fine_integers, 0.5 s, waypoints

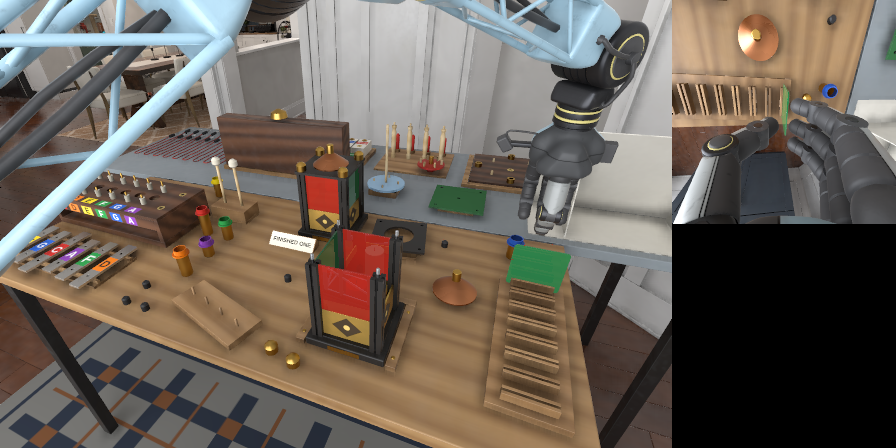R 741 -561 190, 10 -1 -100, 98 -16 10, 13, tips 0 -19 176, 30 17 179, 0 17 178, -30 17 178. Base. Camera 99 -362 541, 81 25 -53, 27 -96 -4
74082,-56123,18972,23340,19895,1008,1278,0,-1941,17588,3034,1713,17856,0,1668,17807,-3034,1685,17790,0,0,0

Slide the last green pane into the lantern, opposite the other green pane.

75152,-57883,14958,23262,19789,1052,1288,0,-1903,17580,3034,1661,17849,0,1646,17809,-3034,1730,17792,12,0,0
